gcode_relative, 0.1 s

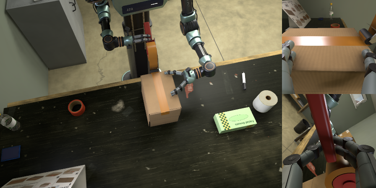R 193 5 308, 12 99 -5, 52 -2 85, 16, tips 0 -17 146, 12 15 146, -12 18 146. L 465 59 207, -4 -97 -23, -100 6 -7, 126, tips 0 75 146, 12 -74 147, -12 -75 146. Base. Camera 1082 -213 1318, -47 7 -88, 25 97 -5

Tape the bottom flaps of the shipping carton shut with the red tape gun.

T1 G91 G1 X-2.7 Y0.5 Z-3.5 A0.0 B-4.0 C0.2 S0.9
T1 M100 (middle) 0.0 1.6 0.7
